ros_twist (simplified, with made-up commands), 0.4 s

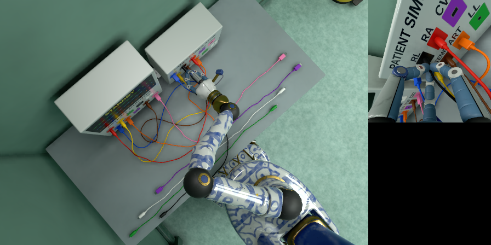R 663 -85 115, 93 0 -36, -36 0 -93, 2, tips 0 -8 144, 7 5 147, -8 5 146. Base. Camera 453 125 1274, 6 -5 -100, -66 -75 0

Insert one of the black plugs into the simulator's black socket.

twist: {linear: {x: -0.015, y: -0.002, z: 0.008}, angular: {x: 0.00, y: 0.00, z: 0.00}}
gripper: {position: 0.035}
thumb: {thumb_x: 0.000, thumb_y: -0.065, thumb_z: 0.018}
index: {index_x: 0.078, index_y: 0.045, index_z: 0.029}
middle: {middle_x: -0.077, middle_y: 0.043, middle_z: 0.028}
cmd_vel: {linear: {x: 0.001, y: 0.000}, angular: {z: 0.001}}
